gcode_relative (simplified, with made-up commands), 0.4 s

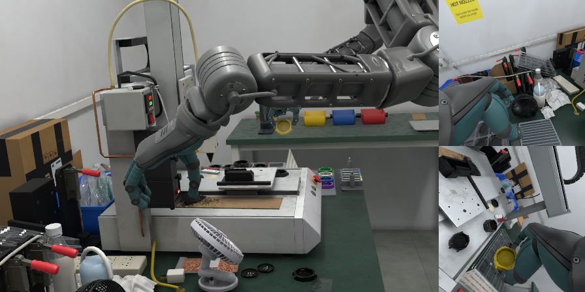R 430 -236 278, 18 -47 -86, 94 35 1, 34, tips 15 14 125, 15 80 126, 7 46 63, -10 43 56. L 229 690 367, 16 -29 -94, -88 -48 0, 60, tips 15 -9 125, 21 -84 125, 5 -84 125, -13 -85 122. Base. Camera -249 1323 629, 50 -83 -24, -86 -50 -7

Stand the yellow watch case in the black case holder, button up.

T1 G91 G1 X0.0 Y0.0 Z0.0 A0.0 B0.0 C0.0 S18.8
T2 G91 G1 X0.0 Y0.0 Z0.0 A0.0 B0.0 C0.0 S60.0
M100 (base) -21.9 63.6 2.6
